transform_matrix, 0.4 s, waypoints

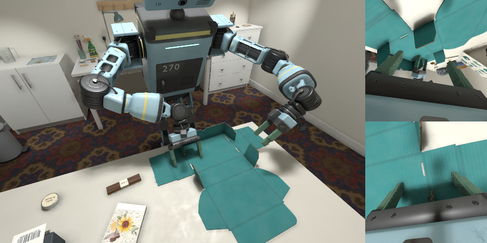R 514 -125 818, 49 2 -87, 4 -100 0, 110. L 606 150 924, -6 -70 -72, 80 -46 38, 100. Base. Camera 954 -304 1391, -74 27 -62, 36 93 -2
right matrix: 0.873 0.037 0.486 0.514 0.031 -0.999 0.019 -0.125 0.487 -0.002 -0.874 0.818; gripper: 0.110
left matrix: 0.599 0.799 -0.060 0.606 0.548 -0.463 -0.696 0.150 -0.584 0.384 -0.715 0.924; gripper: 0.100
base: 0.000 0.000 0.000

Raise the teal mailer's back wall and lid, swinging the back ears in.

right matrix: 0.868 0.038 0.495 0.515 0.032 -0.999 0.020 -0.125 0.495 -0.002 -0.869 0.806
left matrix: 0.138 0.983 0.119 0.612 0.498 0.035 -0.867 0.180 -0.856 0.179 -0.485 0.876
